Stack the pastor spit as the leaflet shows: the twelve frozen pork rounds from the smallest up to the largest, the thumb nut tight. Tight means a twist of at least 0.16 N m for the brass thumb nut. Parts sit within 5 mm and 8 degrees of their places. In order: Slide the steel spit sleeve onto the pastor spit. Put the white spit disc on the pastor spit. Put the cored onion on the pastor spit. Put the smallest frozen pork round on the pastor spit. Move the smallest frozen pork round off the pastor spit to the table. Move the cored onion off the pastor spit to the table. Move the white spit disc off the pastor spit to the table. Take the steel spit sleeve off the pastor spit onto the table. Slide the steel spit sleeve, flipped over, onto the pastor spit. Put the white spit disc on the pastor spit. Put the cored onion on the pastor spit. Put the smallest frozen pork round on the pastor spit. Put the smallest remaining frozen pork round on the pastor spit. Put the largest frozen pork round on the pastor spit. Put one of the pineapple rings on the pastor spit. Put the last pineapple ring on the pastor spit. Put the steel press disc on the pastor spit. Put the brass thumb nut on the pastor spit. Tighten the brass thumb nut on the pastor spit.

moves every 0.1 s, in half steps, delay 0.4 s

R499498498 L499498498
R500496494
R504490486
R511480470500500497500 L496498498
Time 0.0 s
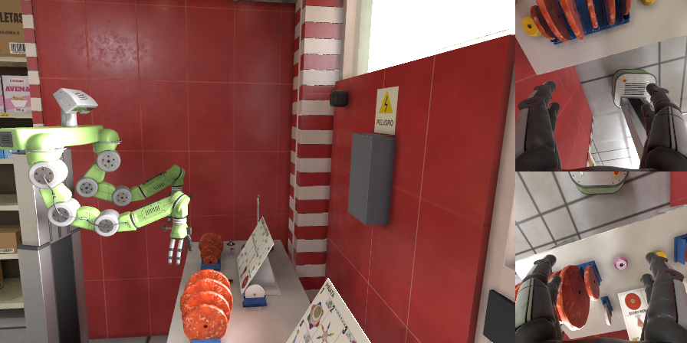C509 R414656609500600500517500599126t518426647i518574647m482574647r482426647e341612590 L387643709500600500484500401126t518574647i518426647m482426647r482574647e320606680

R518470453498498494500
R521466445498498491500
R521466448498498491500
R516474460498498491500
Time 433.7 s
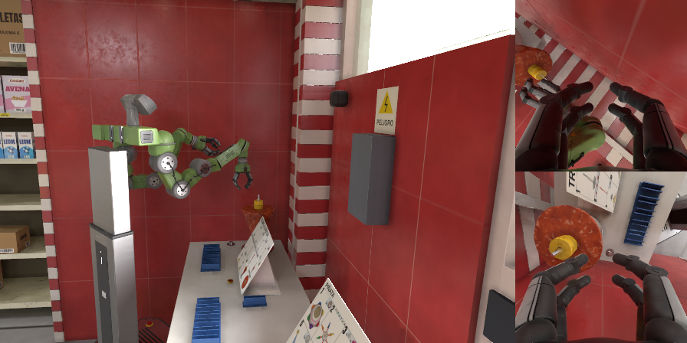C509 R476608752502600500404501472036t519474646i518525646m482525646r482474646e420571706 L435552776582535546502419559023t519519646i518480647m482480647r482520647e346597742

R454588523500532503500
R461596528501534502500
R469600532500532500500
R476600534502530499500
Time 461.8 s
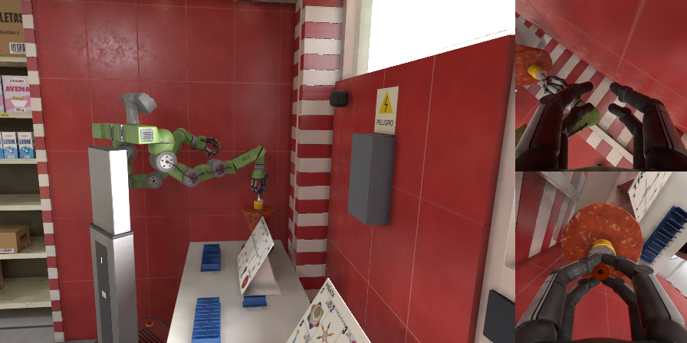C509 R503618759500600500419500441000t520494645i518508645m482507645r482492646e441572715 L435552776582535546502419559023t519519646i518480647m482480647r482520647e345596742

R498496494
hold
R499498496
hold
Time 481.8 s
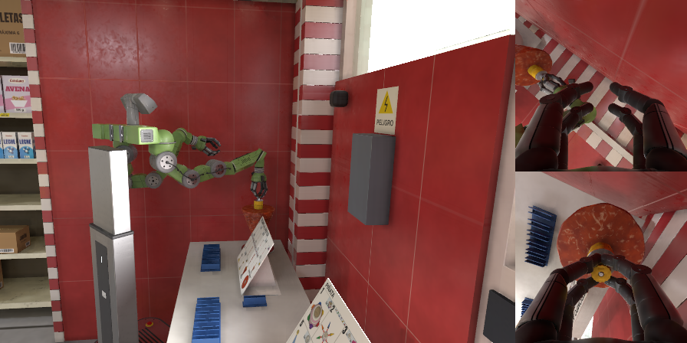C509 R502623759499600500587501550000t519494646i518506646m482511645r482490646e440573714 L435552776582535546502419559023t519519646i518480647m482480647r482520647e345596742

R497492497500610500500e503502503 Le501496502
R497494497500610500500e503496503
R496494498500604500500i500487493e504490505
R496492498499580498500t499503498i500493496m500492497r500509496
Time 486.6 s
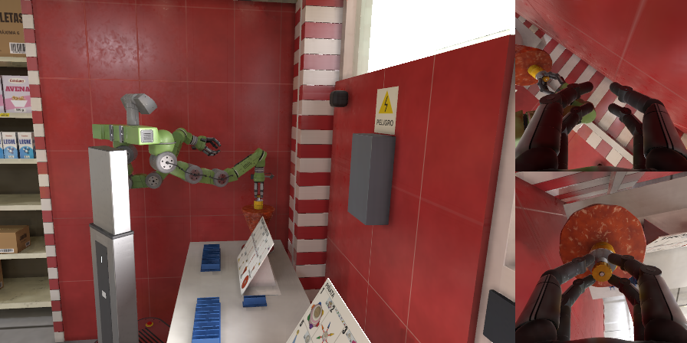C509 R503623759500600500495500400018t518483647i518518647m482517647r482483647e443587716 L435552776582535546502419559023t519519646i518480647m482480647r482520647e345596742

Rt500505500i500495500
R496496498500524500500t500505500i500494500
R495496497500566500500t500502499i500496499m500496499r500504499
R493498498500596500500t500506496i500491495m500489496r500510496
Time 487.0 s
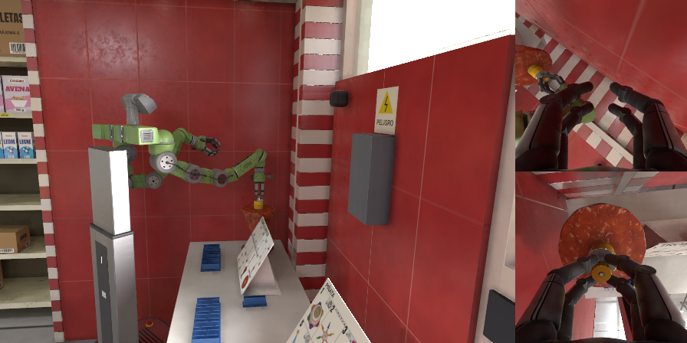C509 R503623758500600500506500400005t518490647i518511647m482514647r482487648e443587716 L435552776582535546502419559023t519519646i518480647m482480647r482520647e345596742

R494498500500606500500t500510494i500486492m500483493r500516493
R494496500500608500500t500511494i500485491m500483492r500517492
R494496500500608500500i500485492m500484493r500515493
R494494500500608500500
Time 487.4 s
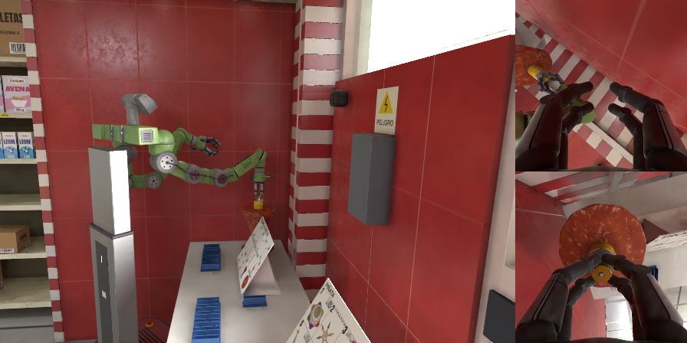C509 R503623758500600500493500400000t519494647i518508648m482516647r482487647e443586716 L436552776582535546502419559023t519519646i518480647m482480647r482520647e345596742

R494494500500608500500
R494494500500608500500
R496494501500608500500
R496494501500608500500
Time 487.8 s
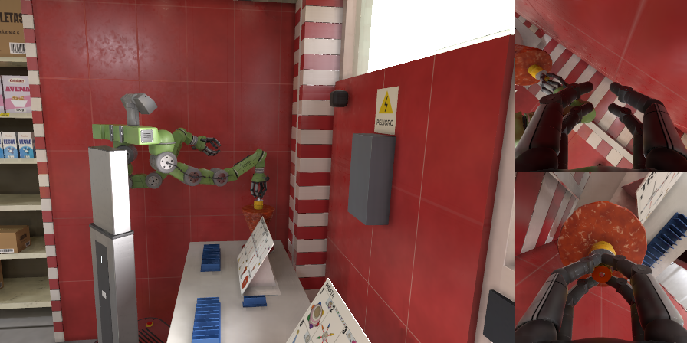C509 R503623758500600500418500442000t519495646i518506646m482512646r482490645e443585716 L436552776582535546502419559023t519519646i518480647m482480647r482520647e345596742

R496494501500608500500r500514494
R497494500501608502500
R498494501501610502500
R498494501500608500500
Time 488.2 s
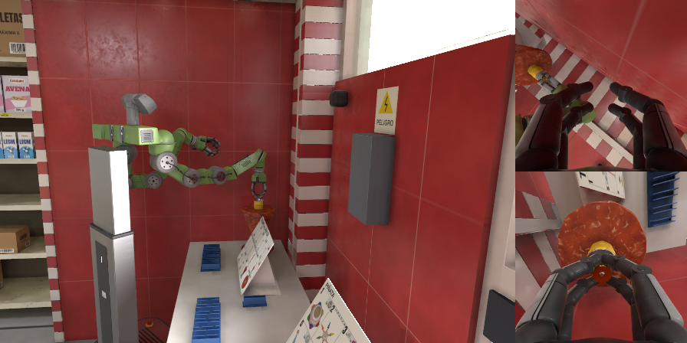C509 R503623758500600500402500518000t519495646i518506646m482512646r482490645e442582715 L435552776582535546502419559023t519519646i518480647m482480647r482520647e345596742

R498494501499608498500
R498494501500608500500
R498494501502608499500
R500494500502608499500e499488498
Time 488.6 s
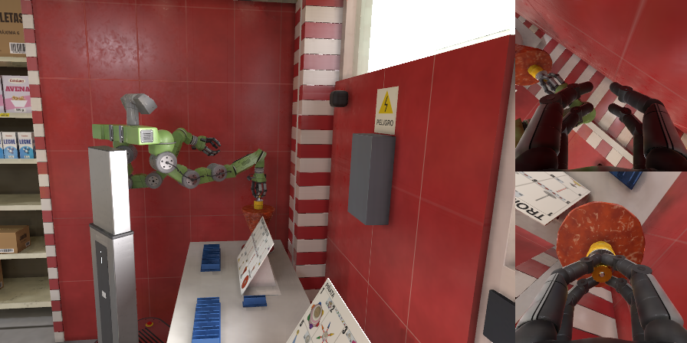C509 R503623758499600500445499584000t519495646i518506646m482512646r482490645e441578714 L435552776582535546502419559023t519519646i518480647m482480647r482520647e345596742

R499494498500608500500e503498500
R499494498500608500500i500486493e503496500
R499494498500608500500e503496500
R499494498500610500500e503498500
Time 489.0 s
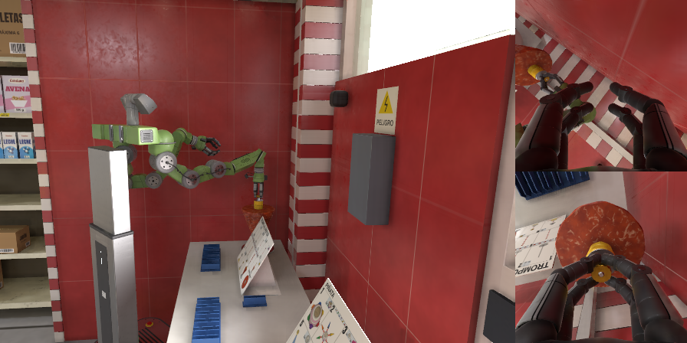C509 R502623758500600500521500598000t519495646i518506646m482511646r482490646e440573714 L435552776582535546502419559023t519519646i518480647m482480647r482520647e345596742

R499494498500608500500e503496500
R499494498502608499500e502498499
R497494497502608499500e502500499
R497494497500608500500e503498500
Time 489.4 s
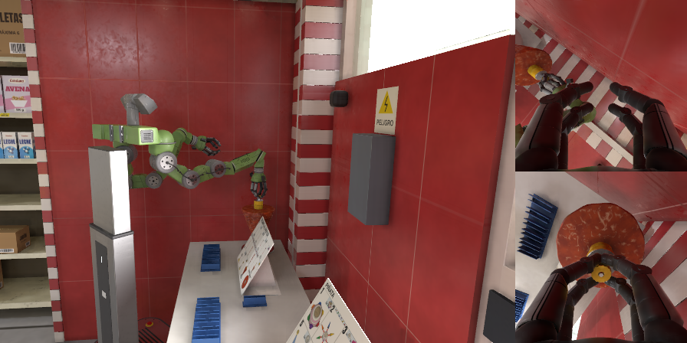C509 R502623759500600500579500561000t519495646i518506646m482511646r482490646e440573714 L435552776582535546502419559023t519519646i518480647m482480647r482520647e345596742

R497494497500608500500e504498502
R497494497500608500500e504496502
R497494497500608500500e503496500
R497494497500594500500t499507496i500488494m500488494r500512494e503496503
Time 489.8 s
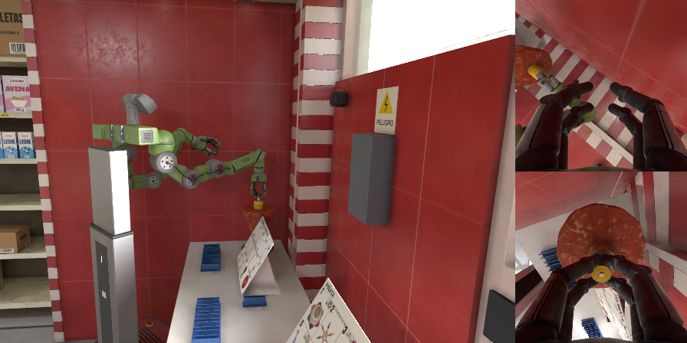C509 R503623759500600500597500476000t519495646i518506646m482511646r482490646e440573714 L435552776582535546502419559023t519519646i518480647m482480647r482520647e345596742

R496494498500566500500t499499499i500498498m500496498r500504498
R496494498500538500500t499489500i500509500m500505500r500494500
Rt499487501i500513501m500508501r500491501
Rt500487501i500514501m500508501r500491501
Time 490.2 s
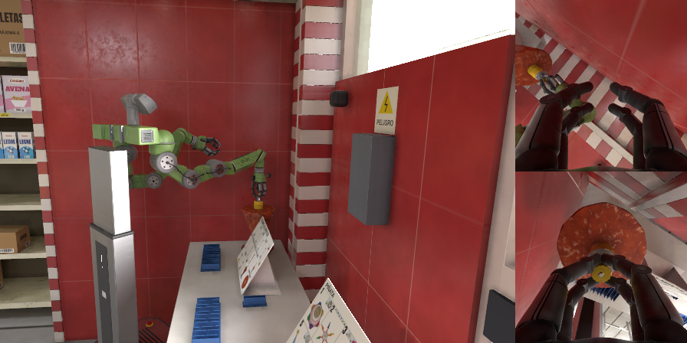C509 R503623759500600500550500413000t519495646i518506646m482511646r482490646e440572714 L435552776582535546502419559023t519519646i518480647m482480647r482520647e345596742

Rt500494501i500509501m500506501r500493501
Rt500499500i500503500m500502500r500498500
hold
R496498498500494500500i500499500r500501500
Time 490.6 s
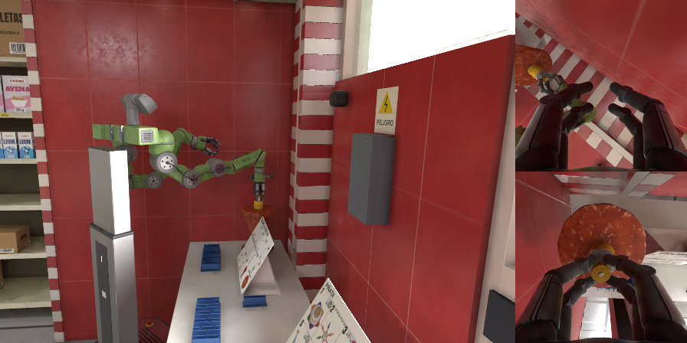C509 R503623758500600500519500402005t518488645i518510645m482514646r482487646e440571714 L436552776582535546502419559023t519519646i518480647m482480647r482520647e345596742

R496496498499456498500
R496496498500414497500
R494498500502392499500
R494500500500390500500
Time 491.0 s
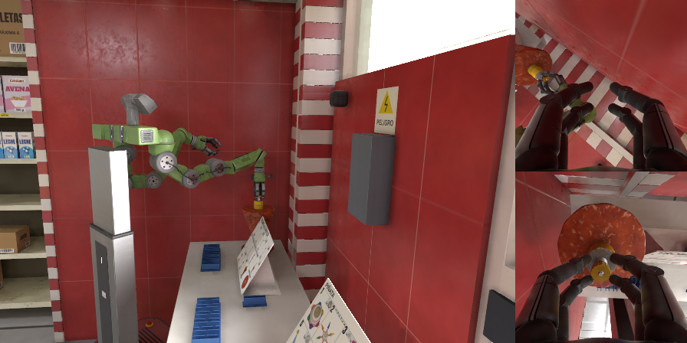C509 R503623758500600500519500402024t518480646i518520646m482520647r482480647e440571714 L435552776582535546502419559023t519519646i518480647m482480647r482520647e345596742

R496500498500390500500
R497498500500390500500
R497498500500390497500
R494498500502390499500
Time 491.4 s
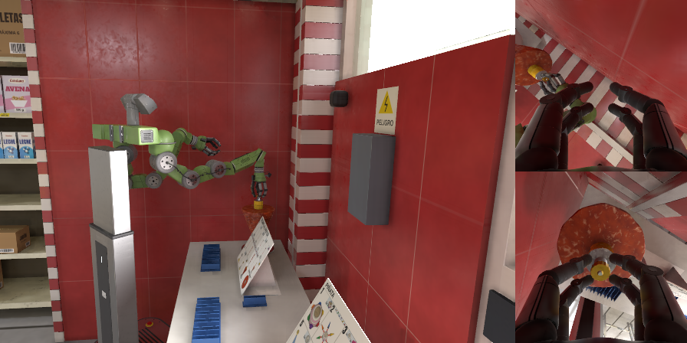C509 R503623758501600501558500418023t518480646i518520646m482520646r482480647e440574714 L435552776582535546502419559023t519519646i518480647m482480647r482520647e345596742

R494498500500390500500
R496496498499390498500
R496498498499390498500
R497498500500390500500
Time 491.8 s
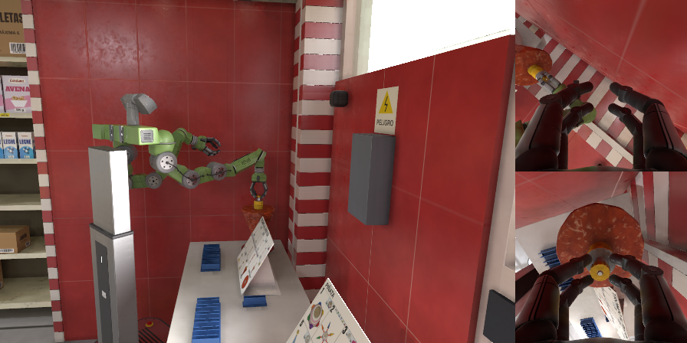C509 R503623758500600501599500487023t518480646i518520646m482520646r482480647e441577714 L435552776582535546502419559023t519519646i518480647m482480647r482520647e345596742

R497496500500390500500
R496498498502390499500
R494498500502390499500
R496498498499390498500
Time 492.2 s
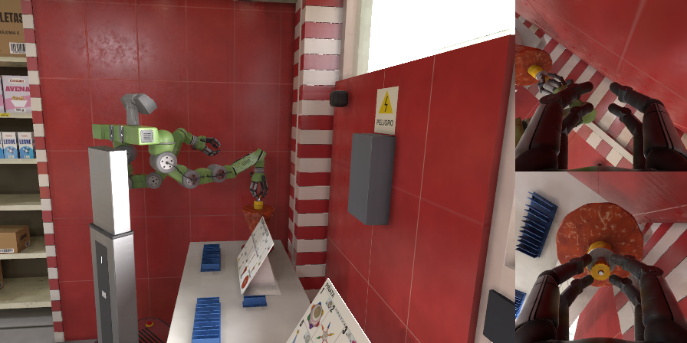C509 R503623758500600501571499570023t518480646i518520646m482520646r482480647e441580715 L435552776582535546502419559023t519519646i518480647m482480647r482520647e345596742

R494496500499388498500
R494496500500390500500
R496498498500390500500
R496498498502394499500t500502500i500498500m500498500r500503500
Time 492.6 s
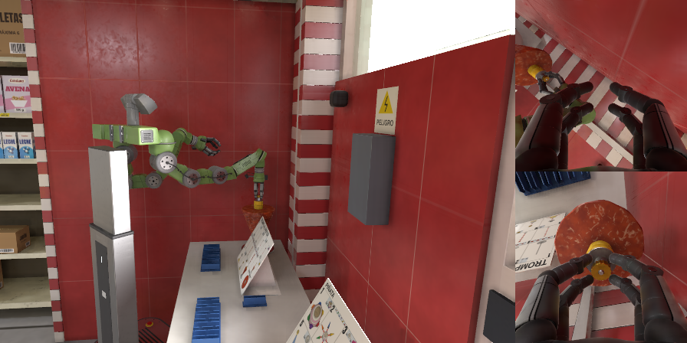C509 R503623758500600501497499600023t518480646i518520646m482520646r482480647e442583715 L435552776582535546502419559023t519519646i518480647m482480647r482520647e345596742

R496498498502418499500t500504500i500496500m500495500r500505500
R496498498499448498500t500504500i500496500r500505500
R496498498499476498500t500504500i500496500m500495500r500505500
R494498500t500504500i500496500m500495500r500505500
